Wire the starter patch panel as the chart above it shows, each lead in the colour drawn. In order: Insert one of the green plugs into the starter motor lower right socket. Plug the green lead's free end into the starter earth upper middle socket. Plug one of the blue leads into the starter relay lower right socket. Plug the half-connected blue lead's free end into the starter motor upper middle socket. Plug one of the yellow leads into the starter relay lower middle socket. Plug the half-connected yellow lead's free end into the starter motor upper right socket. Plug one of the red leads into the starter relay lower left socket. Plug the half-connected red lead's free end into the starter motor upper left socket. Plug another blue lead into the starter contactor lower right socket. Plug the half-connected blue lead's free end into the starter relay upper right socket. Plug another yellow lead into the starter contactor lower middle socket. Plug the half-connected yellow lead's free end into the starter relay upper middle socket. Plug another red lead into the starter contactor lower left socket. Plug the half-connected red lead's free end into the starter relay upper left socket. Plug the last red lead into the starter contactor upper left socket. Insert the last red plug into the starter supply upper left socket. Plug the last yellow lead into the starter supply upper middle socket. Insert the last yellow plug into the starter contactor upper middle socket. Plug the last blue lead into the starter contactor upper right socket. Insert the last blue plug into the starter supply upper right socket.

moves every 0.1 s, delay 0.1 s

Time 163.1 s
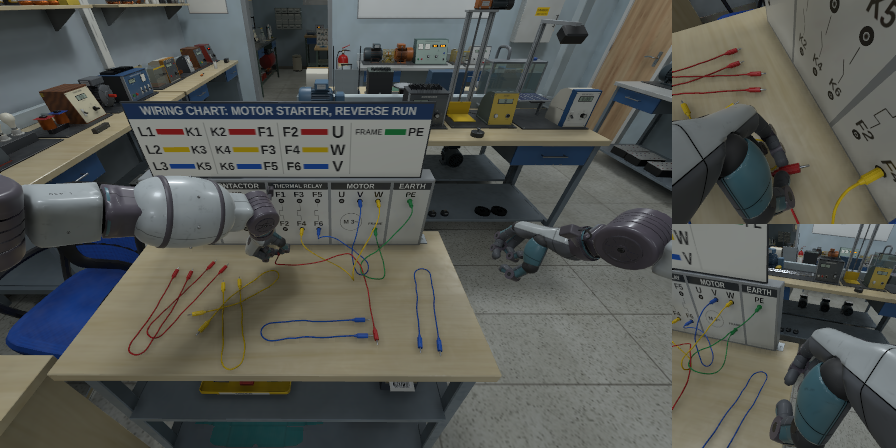C538 R595629368458591503509500600012t524535633i526581635m508554593e666556240 L451665414549581531586449498000t523458633i529433636m508444578e379558317 E500538

L501507542501490499500e532514516
L501503532e525509511
L500502517
L500500506501500500500
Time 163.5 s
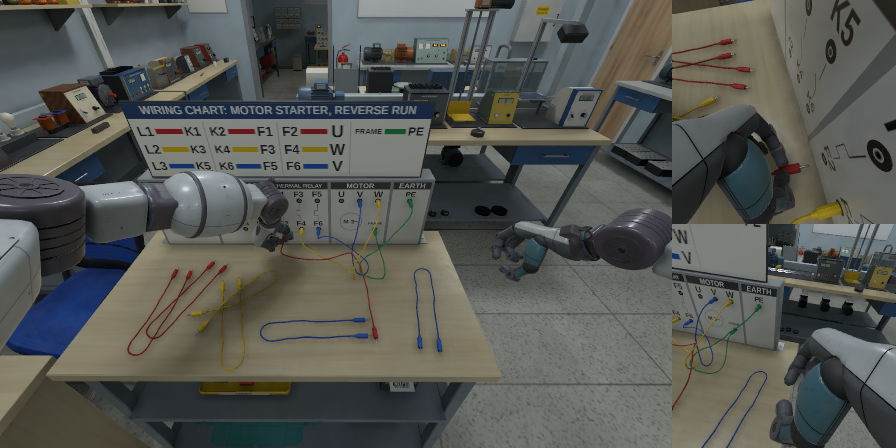C538 R595629368458591503509501600012t524535633i526581635m508554593e666556239 L451668430547580537584447509000t523458633i529433636m508444578e393564323 E500538

Li502515490
Lt502487494i500512493
Lt502491496i501508496m500500499
hold
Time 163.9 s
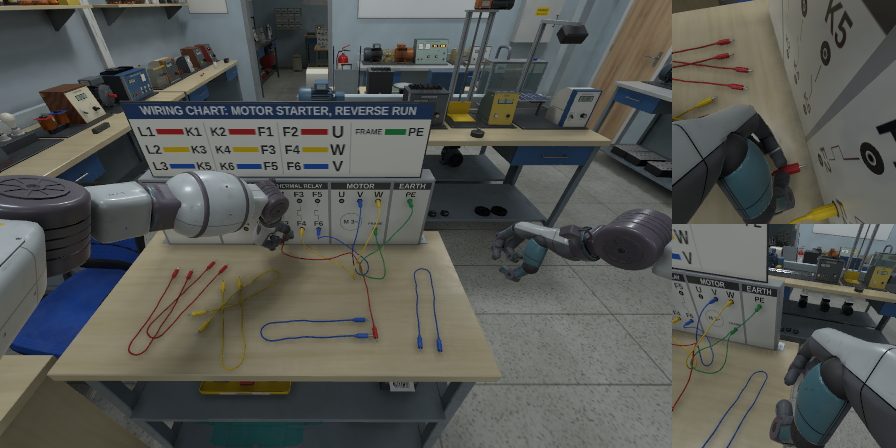C538 R595629368458591503509500600012t524535633i526581635m508554593e666556240 L451668430547580538584447509000t523458633i527433636m508444578e393564324 E500538

Lm501500500
L500500502t502490495i502509494
L500500504m500500501
L500500505500499500500
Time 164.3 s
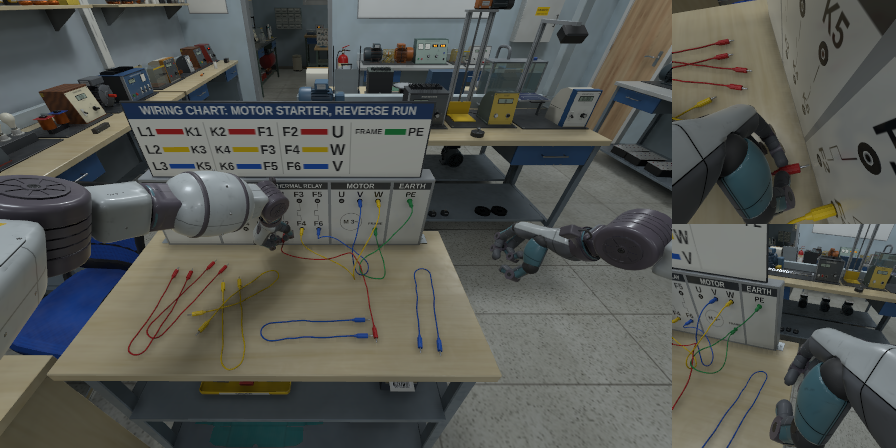C538 R595629368458591503509500600012t524535633i526581635m508554593e666556240 L451668431547580538584447509000t524458633i529433636m509444578e394565324 E500538

L500501505
L500501505500498500500
L500501505
L500500505500499500500
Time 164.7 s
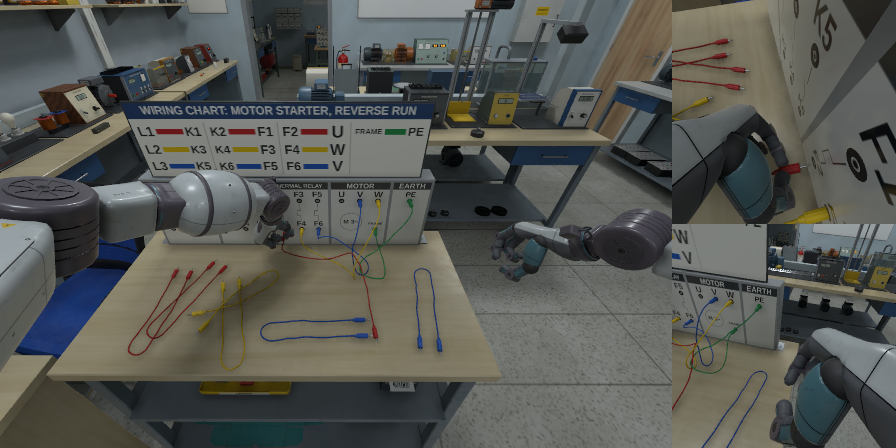C538 R595629368458591503509500600012t524535633i526581635m508554593e666556240 L451668433546580539584447511000t524458633i529433636m509444578e396565325 E500538

L500500505500499500500
L500500505
L500500505
L500500506t502488495i500511494
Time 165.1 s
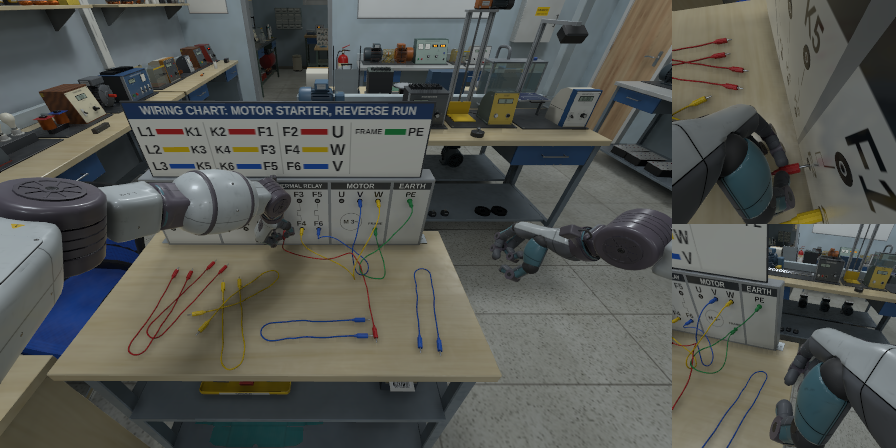C538 R595629368458591503509500600012t524535633i526581635m508554593e666556240 L451668435546580539584447511000t523458633i529432636m509444578e397566325 E500538

L500499507t503486494i501513493
L500500499t504484493i502515491
hold
L500500500t505484492i499515491
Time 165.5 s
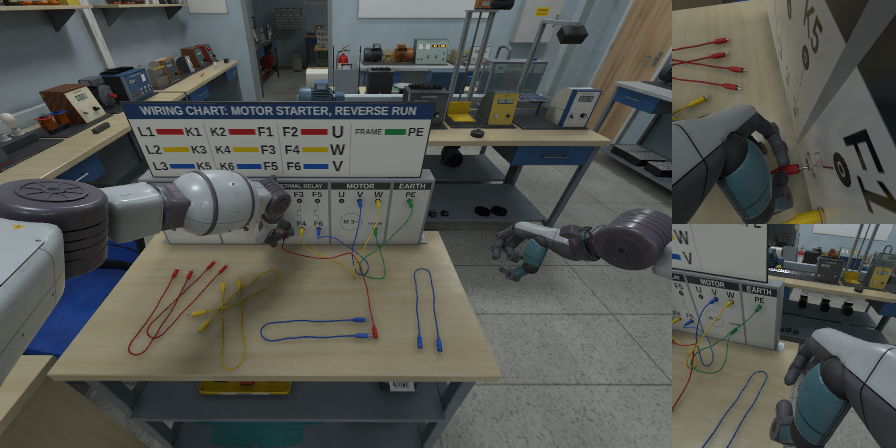C538 R595629368458591503509500600012t524535633i526581635m508554593e666556240 L451668435545580540584447511000t522457633i528433636m509444578e397566325 E500538

hold
hold
hold
L500499499t504488494i502513492m500500499
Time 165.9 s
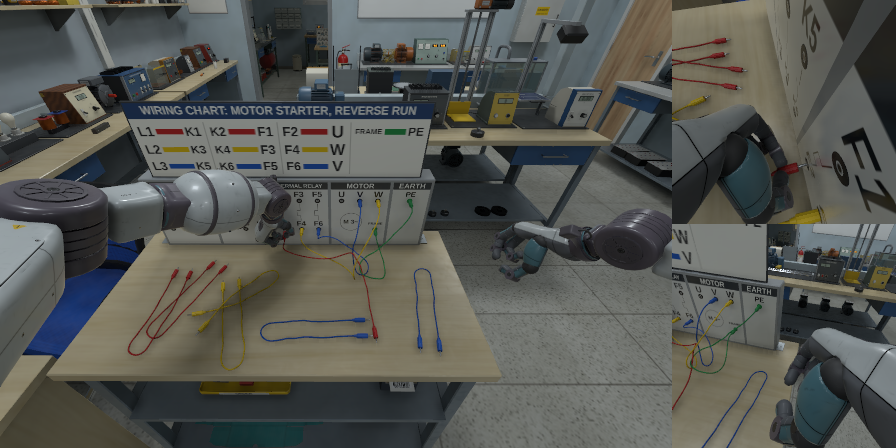C538 R595629368458591503509500600012t524535633i526581635m508554593e666556240 L451668435546580540584447511000t522457633i528433636m509444578e398567325 E500538

L500499497t504490496i502510494
hold
L500500501
L501500504
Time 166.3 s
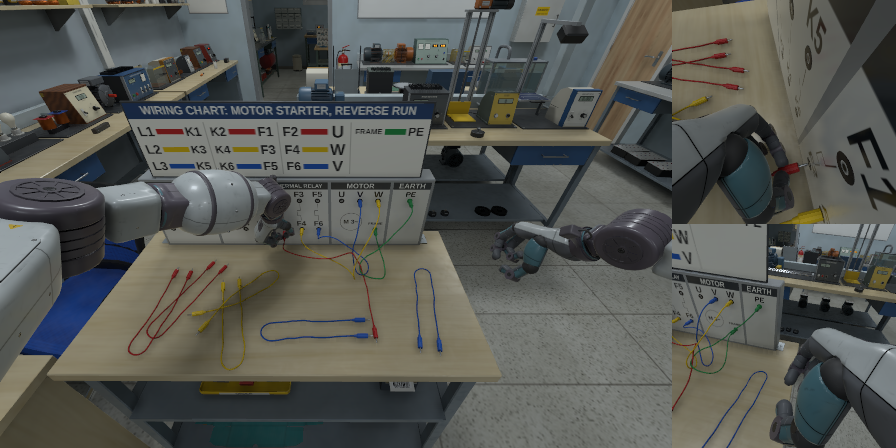C538 R595629368458591503509500600012t524535633i526581635m508554593e666556240 L451668434545580540584447511000t523457633i529433636m509444577e397566325 E500538

L501500505
L500500505t503489495i501511493m500500501
L500499506t504487494i502513492
L500500500t505485493i502515491
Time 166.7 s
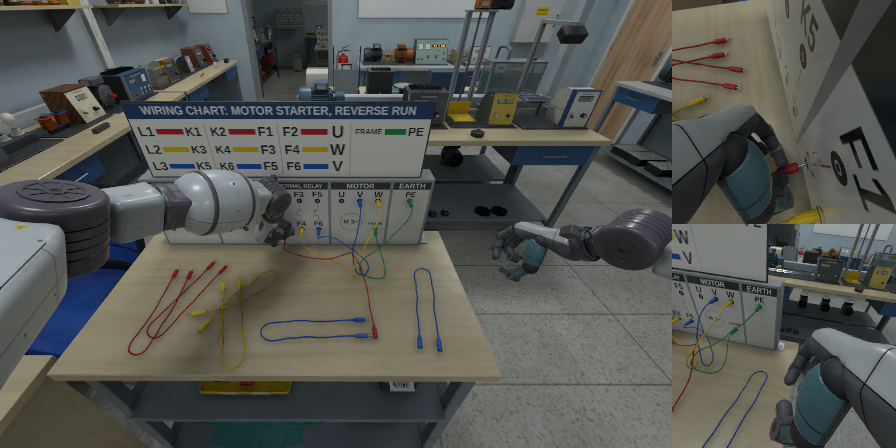C538 R595629368458591503509500600012t524535633i526581635m508554593e666556240 L451669436546580539584447511000t522457633i529432636m509444578e398567326 E500538

L500499500t505483492i502517489
hold
hold
hold
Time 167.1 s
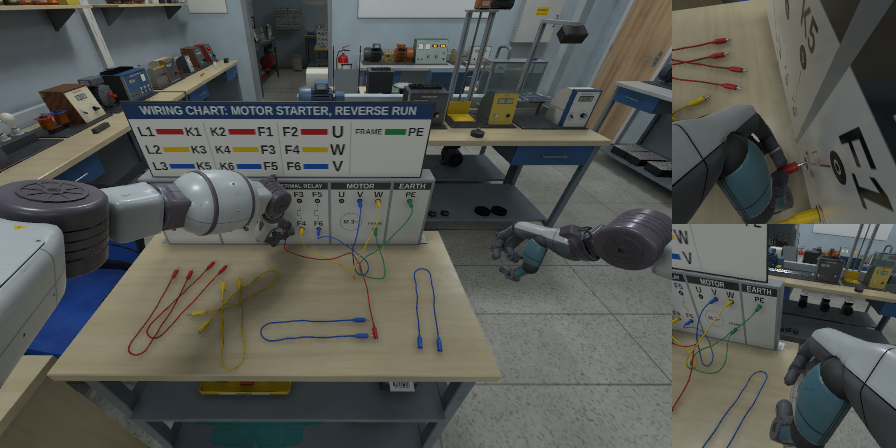C538 R595629368458591503509500600012t524535633i526581635m508554593e666556240 L451668435546580540584447511000t522457633i527432636m509444578e398567325 E500538

hold
hold
Lt504488495i503513492m500500499
Lt503491496i502511493
hold
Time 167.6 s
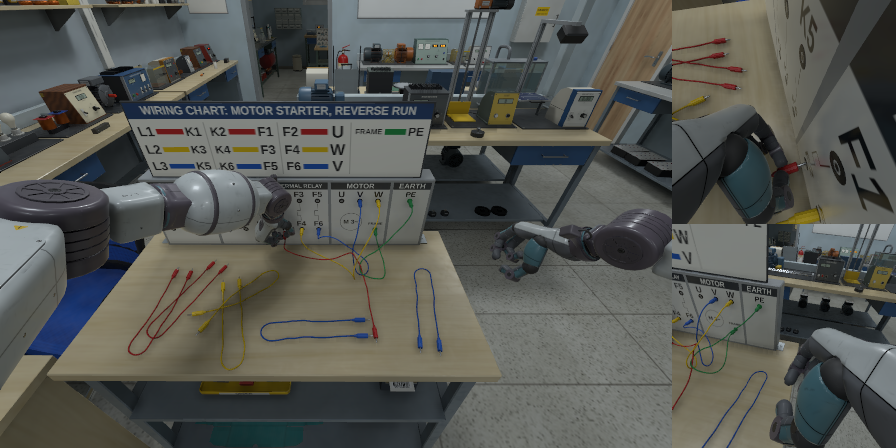C538 R595629368458591503509500600012t524535633i526581635m508554593e666556240 L451668436546580540584447511000t523457633i529432636m509444578e398567325 E500538

L500499500t503490496m500500501
L500499498
L500499497500501500500
L499499498500502500500
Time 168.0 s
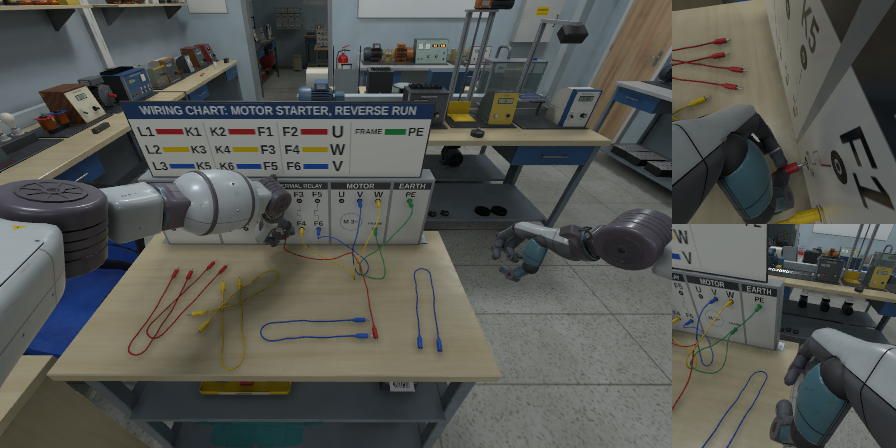C538 R595629368458591503509500600012t524535633i526581635m508554593e666556240 L451668435546580539584447511000t523457633i527432636m509444578e397567325 E500538

L499499501500502500500
L500500504500502500500
L501500505
L500500505
